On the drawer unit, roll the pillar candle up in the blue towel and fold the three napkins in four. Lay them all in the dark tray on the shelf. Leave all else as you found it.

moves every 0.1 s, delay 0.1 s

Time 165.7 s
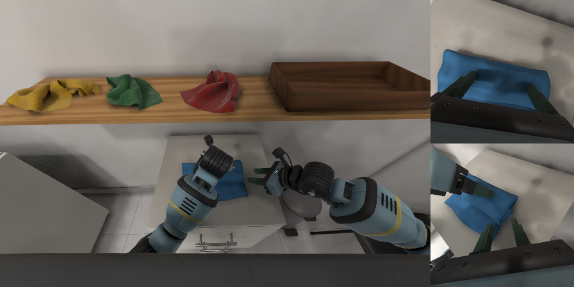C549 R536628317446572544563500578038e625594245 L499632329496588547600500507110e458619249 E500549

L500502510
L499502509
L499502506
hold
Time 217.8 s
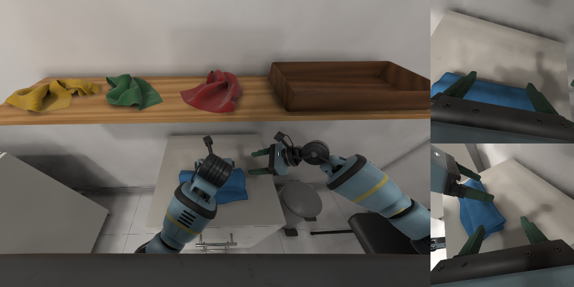C549 R536625329427564523530500595076e622591255 L498627328497579562600500505107e457621243 E500549

L500500469
L500502471
L500506481e493504487
L500510492
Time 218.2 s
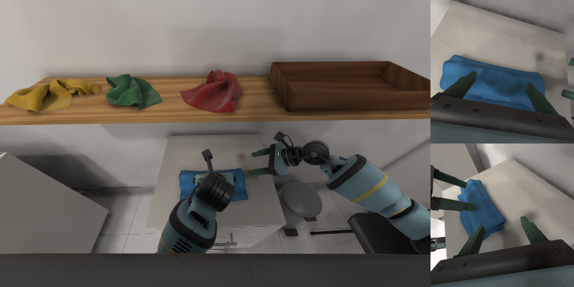C549 R536625329427564523530500595076e622591255 L498627315497579562600500505107e455625233 E500549

L500512498
L500512498
L500507499
hold
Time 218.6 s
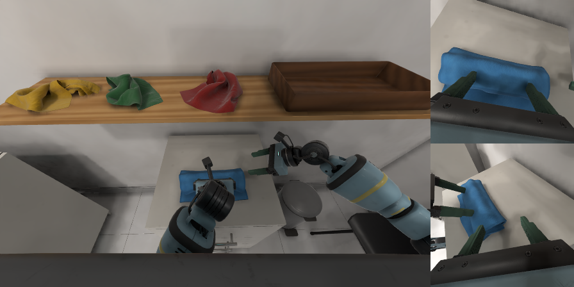C549 R536625329427564523530500595076e622591255 L498631312497579562600500505107e453626230 E500549

hold
L500502501
L500502502
L500502509
L500502516
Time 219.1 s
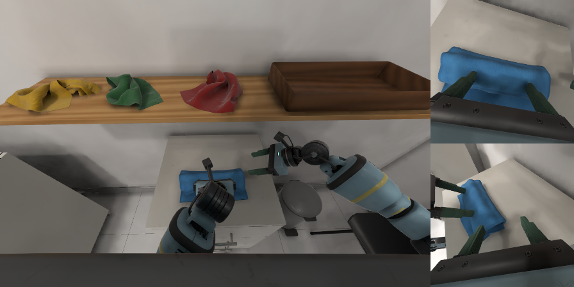C549 R536625329427564523530500595076e622592255 L498631312497579562600500505107e453626231 E500549

L500502520
L500502520
L500503520
L500503521
